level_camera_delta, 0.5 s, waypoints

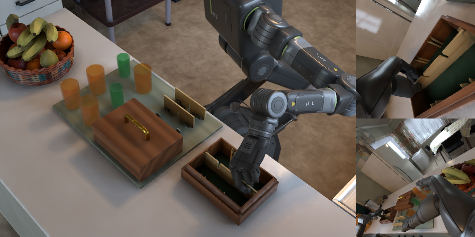R -204 737 1347, 55 19 -81, -83 2 -56, 96, tips 15 -12 123, 21 106 124, 4 106 125, -13 107 122, -28 104 102. L 195 984 678, 22 92 -34, 73 7 68, 1, tips 15 -38 124, 25 -54 126, 6 -54 125, -10 -43 56, -22 -42 51. Base. Camera 1039, 1 73 68, 100 -2 0

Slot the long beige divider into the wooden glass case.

R500501500 L498482502500500500513t500506500i500492499m500493500r500501503l501503503 B501499500
